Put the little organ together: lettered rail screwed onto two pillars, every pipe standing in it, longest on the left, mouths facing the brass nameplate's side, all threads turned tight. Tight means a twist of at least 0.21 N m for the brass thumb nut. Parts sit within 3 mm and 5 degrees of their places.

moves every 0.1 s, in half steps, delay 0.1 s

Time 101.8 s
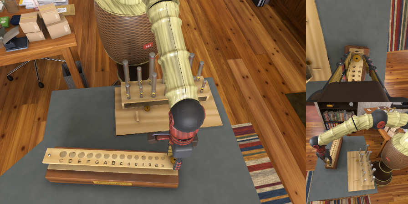C554 R521677320500600501509501400039e499572418

R501496506500384500500
R501496506500384500500
R499496504500384500500
R501496506500386500461
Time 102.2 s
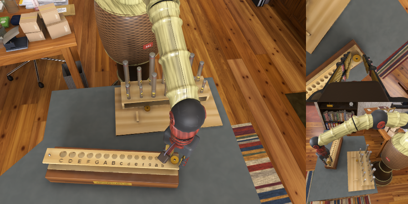C554 R522677321499600501579501439039e499572418

R499496504500414500500
R499496504500458500500
hold
hold
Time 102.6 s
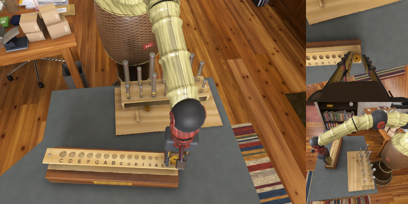C554 R522677321499600501600501494032e499572418

hold
hold
hold
hold
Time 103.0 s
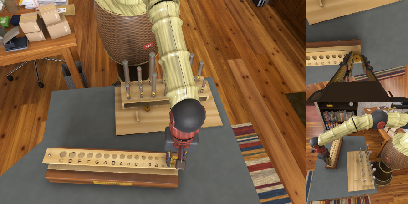C554 R521677321499600501600501493025e499572418

R502494504498528499500
R502494504500572500500
R501494503500604500500
R501494503500614500500
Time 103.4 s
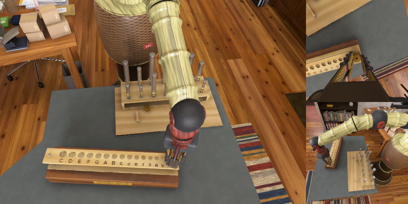C554 R521677321499600501596501471024e499572418

R501494503499616502500
R499494504499616502500
R499494504500614500500
R499494504500614500500
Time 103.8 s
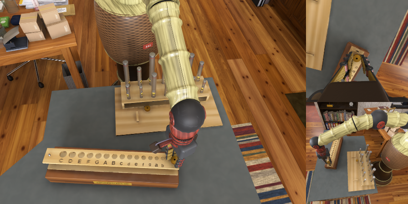C554 R521677320499600501535501406024e499572418

R499494504500616500500
R499494504500616500500
R499494504500616500500
R499494504500616500500
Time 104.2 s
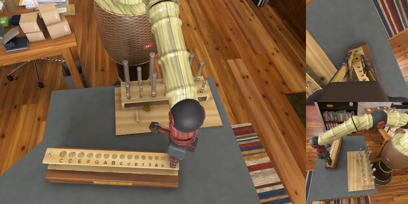C554 R521678320500600501456501410024e499572418

R501494506500616500500
R501494506500616500500
R501494506500614500500
R501494506500614500500
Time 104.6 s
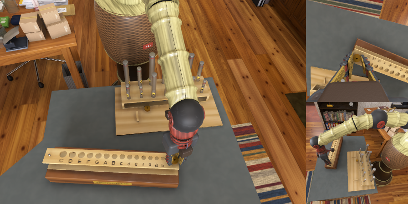C554 R521678321500600501407500462024e499572418

R501494506500616500500
R501494506500616500500
R501494506500616500500
R501494506500616500500
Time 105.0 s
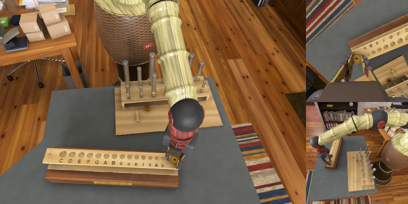C554 R521678321500600501414499551024e499572418

R501494506500616500500
R501494506500614500500
R501494506500614500500
R501494506500616500500
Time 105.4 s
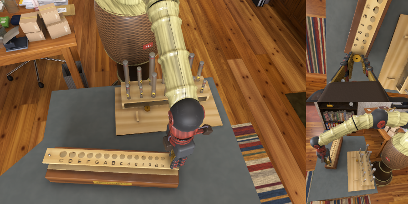C554 R521678321500600500468500595024e499571418

R502494504500616500500
R502494504500616500500
R502494504500616500500
R502494504500616500500
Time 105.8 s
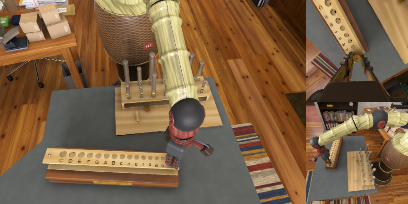C554 R521678321499600500548500588024e499571418

R502494504500586500500
R502494504500542500500
hold
hold
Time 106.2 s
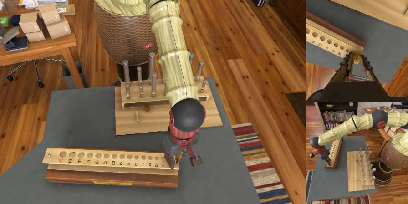C554 R521678321499600500589501545024e499572418

R501494506500500500514
hold
hold
hold
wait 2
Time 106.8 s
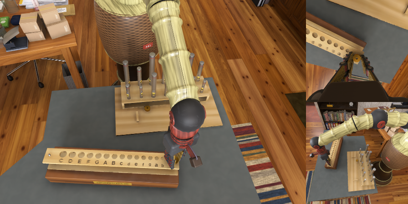C554 R522678321499600501589500545028e499572418

hold
R498498503
hold
R499496504500472500500
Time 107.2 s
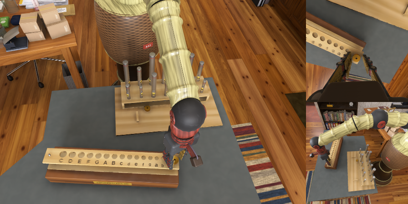C554 R522677321499600501589500545039e499572418

R501494506500428500500
R499494504500396500500
R499496504500386500500
R499496504500386500500
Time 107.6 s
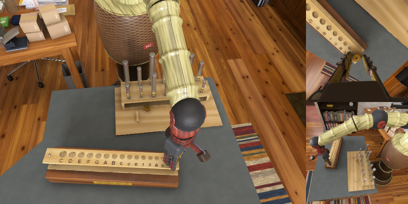C554 R522677321499600501570500571039e499572418

R499496504500386500500
R499496504500386500500
R499496504500386500500
R499496504500386500500
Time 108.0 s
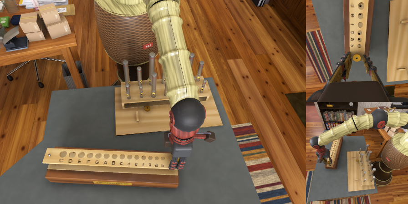C554 R521677321499600501486499599039e499572418

R499496504500386500500
R498496503500386500500
R498496503500384500500
R499496504500384500500
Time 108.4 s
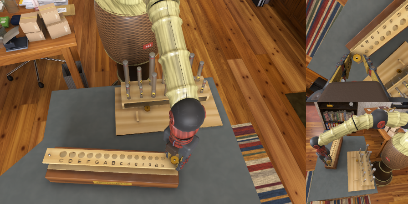C554 R521677321499600501419499558039e499572418

R502496504500386500500
R501494503500386500500
R501494503500386500500
R499496504500386500500
